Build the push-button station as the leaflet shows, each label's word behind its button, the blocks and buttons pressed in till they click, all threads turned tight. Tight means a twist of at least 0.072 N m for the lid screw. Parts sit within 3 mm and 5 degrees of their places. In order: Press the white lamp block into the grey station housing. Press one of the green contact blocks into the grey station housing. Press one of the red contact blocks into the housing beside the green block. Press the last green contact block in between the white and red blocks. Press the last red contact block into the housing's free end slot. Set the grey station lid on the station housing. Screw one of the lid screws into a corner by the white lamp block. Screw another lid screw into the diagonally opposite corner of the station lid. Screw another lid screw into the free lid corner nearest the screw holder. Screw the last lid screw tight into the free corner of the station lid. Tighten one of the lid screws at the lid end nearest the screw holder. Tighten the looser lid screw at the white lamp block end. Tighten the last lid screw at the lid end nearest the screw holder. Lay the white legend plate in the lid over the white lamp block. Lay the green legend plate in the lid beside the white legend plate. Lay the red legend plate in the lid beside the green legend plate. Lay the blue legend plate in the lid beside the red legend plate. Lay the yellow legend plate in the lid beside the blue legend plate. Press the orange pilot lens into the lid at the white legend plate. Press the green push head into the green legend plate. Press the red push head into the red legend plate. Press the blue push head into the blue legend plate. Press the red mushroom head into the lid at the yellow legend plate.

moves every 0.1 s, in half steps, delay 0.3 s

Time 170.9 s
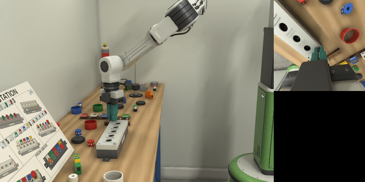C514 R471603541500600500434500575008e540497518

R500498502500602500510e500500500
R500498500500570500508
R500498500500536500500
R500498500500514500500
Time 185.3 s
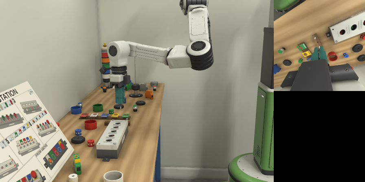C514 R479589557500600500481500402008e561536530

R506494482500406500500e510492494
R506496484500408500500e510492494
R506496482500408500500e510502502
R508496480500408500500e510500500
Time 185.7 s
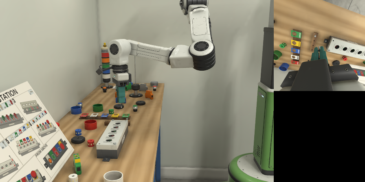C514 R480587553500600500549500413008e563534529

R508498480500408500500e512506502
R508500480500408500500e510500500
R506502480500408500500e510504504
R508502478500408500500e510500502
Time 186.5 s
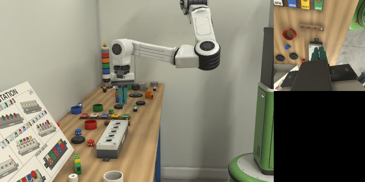C514 R483587545500600500595500532008e568536530

R504512486500452498500
R504518490500474498500
R504520494498492500500
R502512496
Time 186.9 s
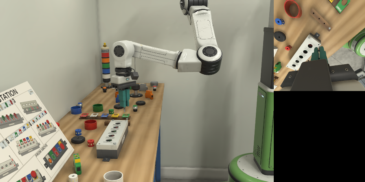C514 R484589540500600500566500575008e569542535

R500504498500500500500
R500500500
hold
hold
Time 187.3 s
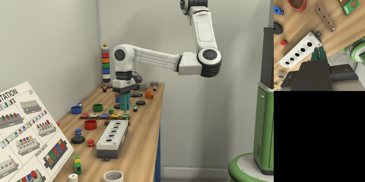C514 R485592539500600499560500580008e570543536

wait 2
R500514500
R500528500
R502526500
R502518500500500502500
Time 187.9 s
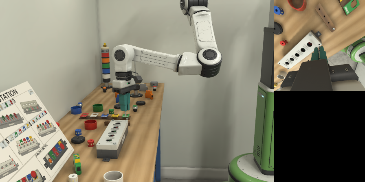C514 R485592539500600500560500580008e570543536

R500512500
R500506500
R500502500
hold
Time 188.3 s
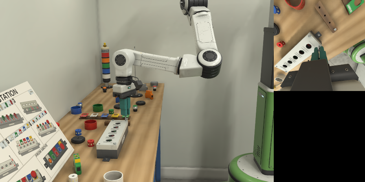C514 R485598539500600500560500580008e571545538

hold
hold
R500508500
R500518500
R500520500
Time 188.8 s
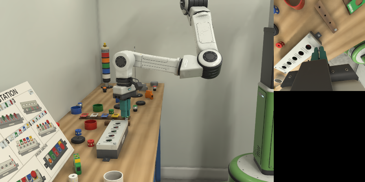C514 R485598539500600500560500580008e571545538

R500516500
R500510500
R500506502500508500500
R500502500500544500500
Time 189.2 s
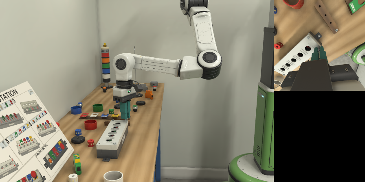C514 R485602539500600500560500580008e571546539

R500502500500582500500
R500502500500602500500
R500502500500606500500
R500502500500606500500
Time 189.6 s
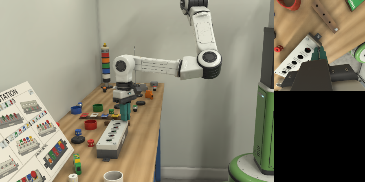C514 R485602539500600500576500565008e571542535

R500502500498606500500
R500502500500606500500
R500502500500606500500
R502502500500606500500
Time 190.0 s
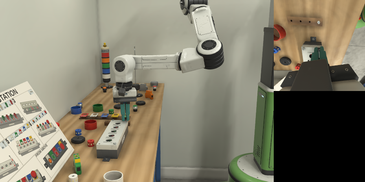C514 R485603539500600500599500483008e568529526

R502502500500606500500
R502502500500604500500
R502502500500604500500e478456484
R502502500500606500500
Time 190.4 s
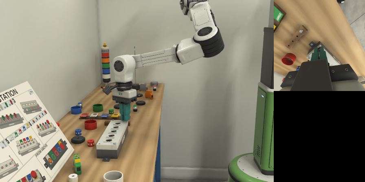C514 R485603539500600500557500418008e564517520

R502502500500606500500
R502502500500606500500
R502502500498604500500
R502502500498604500500
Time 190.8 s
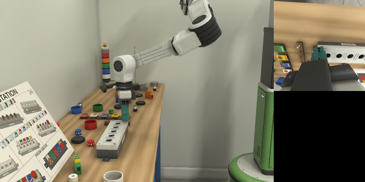C514 R485603539500600500491500400008e559507516

R502500500500606498500e470460497
R502500500500606498500
R502500500500604500500e484484500
R502500500500604500500e494494500
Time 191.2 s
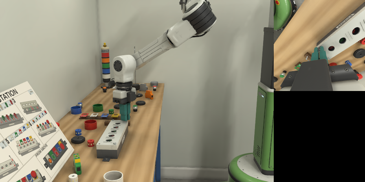C514 R485603539500600500423500436008e553497515

R500500500498606500500e498500500
R500500500498606500500e502502500
R500500500500606500500e498498500
R500500500500604500500e496496500
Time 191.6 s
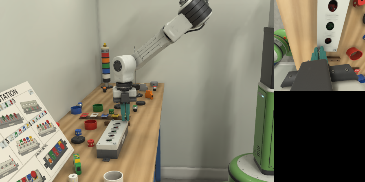C514 R485603539500600500400500509008e551494515

R500500500500604500500e494494500
R500500500500606500500e502500500
R500500500500606500500e502500500
R500500500500604500500e502502500
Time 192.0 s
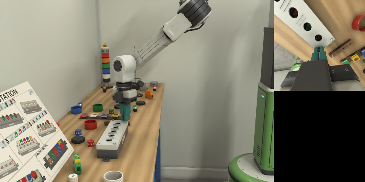C514 R485603539500600500436500577008e550493515

R500500500500600500510e498500500
R500500500500570500508
R500500500500536500500
hold
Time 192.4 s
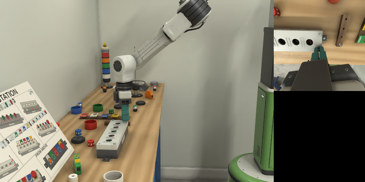C514 R485603539500600500509500600008e550493515

hold
R500498500498500500500
hold
R500500500500500500500
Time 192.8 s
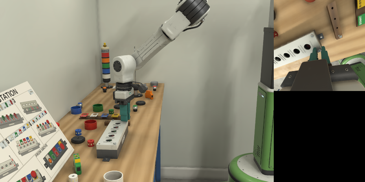C514 R485603539500600500534500594016e549492515

hold
hold
hold
R500500500500456500500e520524500
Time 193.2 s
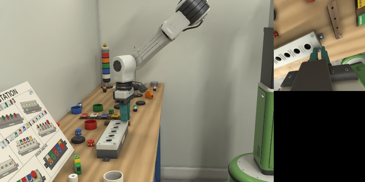C514 R485603539500600500534500594016e549492515

R500500500500410500500
R502500500500394500500
R500500500500394500500e534548505
R500500500500392500500
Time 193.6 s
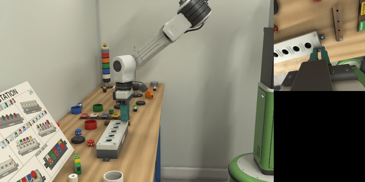C514 R485603539500600500492500600016e552497515

R500500500500392500500
R500498500498394500500e528550511
R500500500500392500500
R500500500500392500500
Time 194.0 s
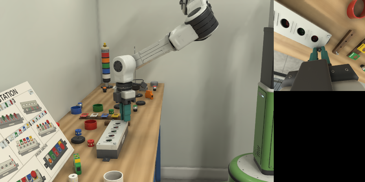C514 R485603539500600500429500571016e559506516

R500500500500394500500e522552520
R500500500500394500500
R500500500500392500500e521556528
R502500500498392500500
